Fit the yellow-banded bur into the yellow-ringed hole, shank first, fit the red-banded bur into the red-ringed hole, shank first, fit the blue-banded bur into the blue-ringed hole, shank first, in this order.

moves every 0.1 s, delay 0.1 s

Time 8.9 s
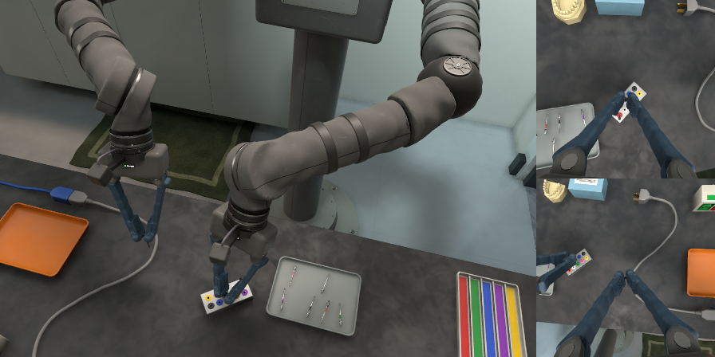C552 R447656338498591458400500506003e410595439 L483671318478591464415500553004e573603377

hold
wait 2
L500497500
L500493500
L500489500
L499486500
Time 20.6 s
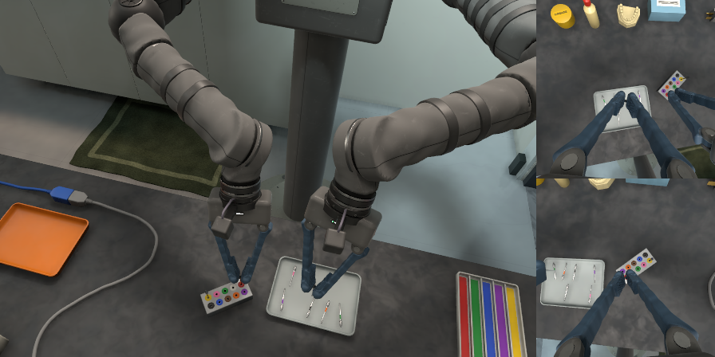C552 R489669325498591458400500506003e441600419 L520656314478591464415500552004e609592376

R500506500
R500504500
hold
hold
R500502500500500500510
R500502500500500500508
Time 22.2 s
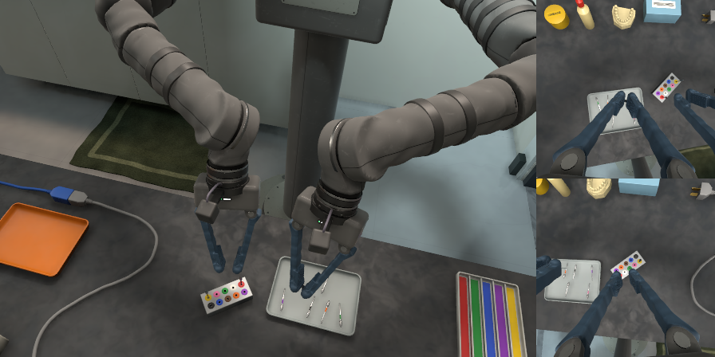C552 R483661327498590457400500506014e436595421 L514656314479591464414500551004e604593375

R440491519e456497529 L440501503500495500500e439504500
R439492520e458498531 L437501504499495500500
R441492519 L439504504499495500500
R446493518 L442509503499495500500
R455494514 L454517503
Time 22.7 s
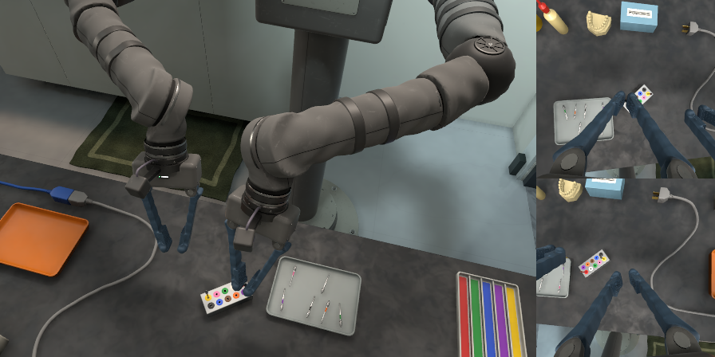C552 R458657334498590457400500506014e418594432 L490657315481591463411500545004e580593375

R467496510 L470524502
R479497507 L486525501
L495520499
L499514499
hold
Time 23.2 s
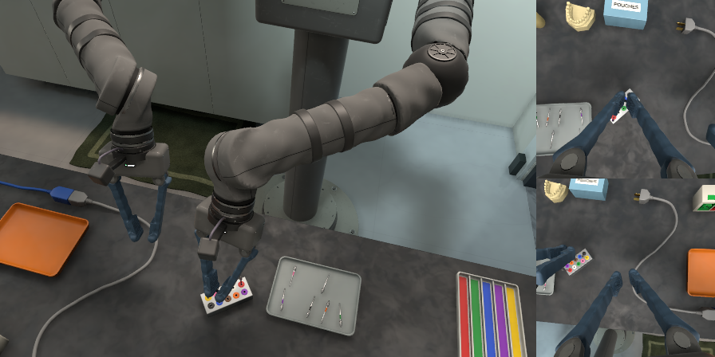C552 R447656338498590457400500505014e410593439 L480665316482591462410500543004e566598378

L500504500
hold
hold
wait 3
L500501500
L500502501
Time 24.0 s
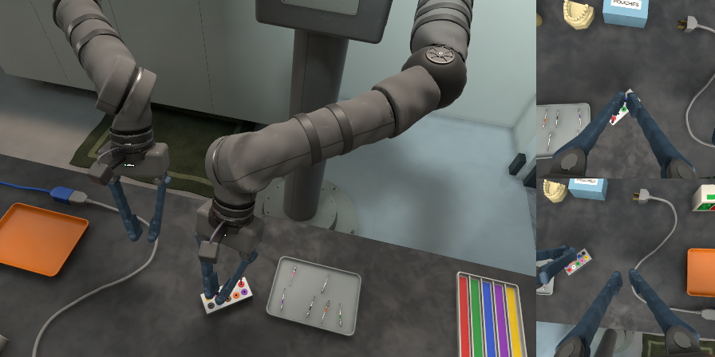C552 R447656338498591458400500506014e410592440 L480667316482591462410500543004e566599378

L500504501
L500504501
L500505500
L500506500
L500507500
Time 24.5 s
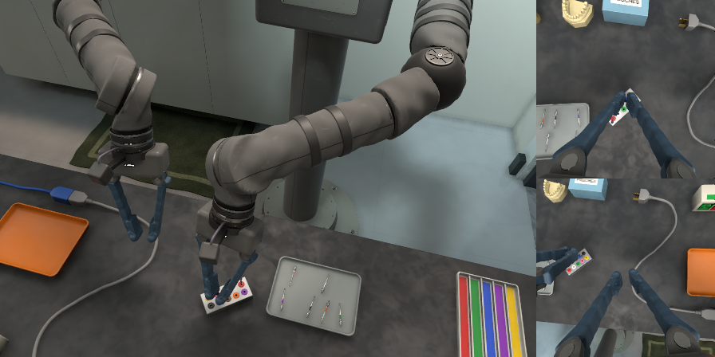C552 R447656338498591458400500506014e410592440 L480668316482591462410500543004e566600378

L500507500
L500506500
L500505500
L500504500
hold
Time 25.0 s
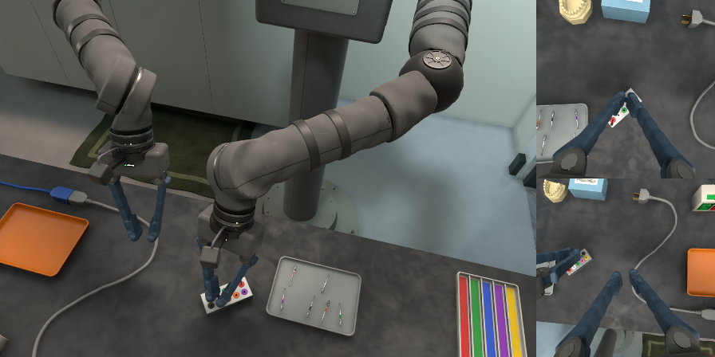C552 R447656338498591458400500506014e410592440 L480671316482591462410500543004e566601379

hold
hold
hold
hold
L500501500500499500510
L500501500500499500505
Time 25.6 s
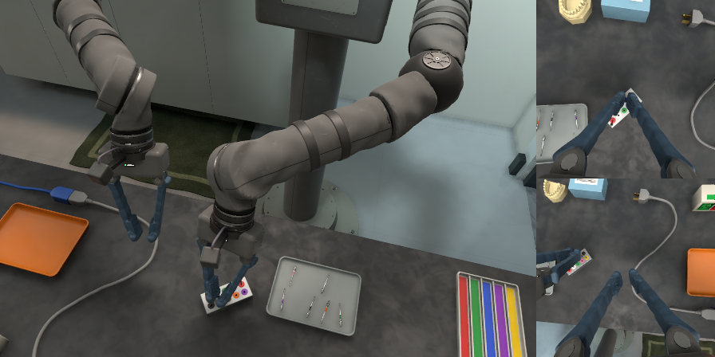C552 R447656338498591458400500506014e410592440 L480671316482591462410500543004e566602379

hold
hold
hold
hold
hold
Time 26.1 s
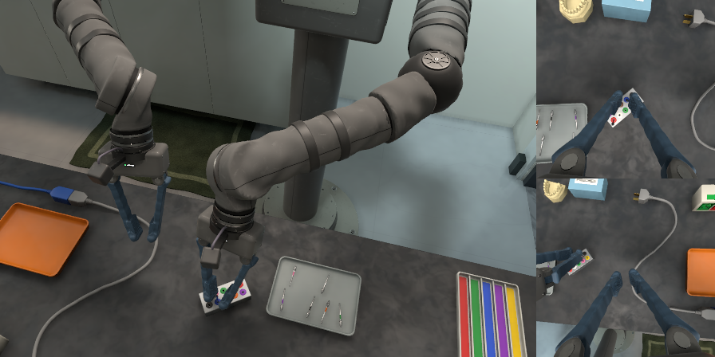C552 R447656338498591458400500506014e410592440 L480671316482591461409500542011e565602379

hold
L500496500
L500490500
L500478501500500500505
L500463502
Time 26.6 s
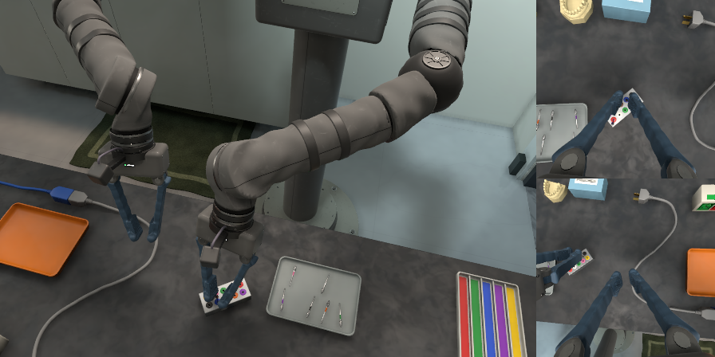C552 R447656338498591458400500506014e410592440 L480670316482591461409500542011e565601379

L501451503
L504445506e510470496
L504450507
L504462507
L502475505
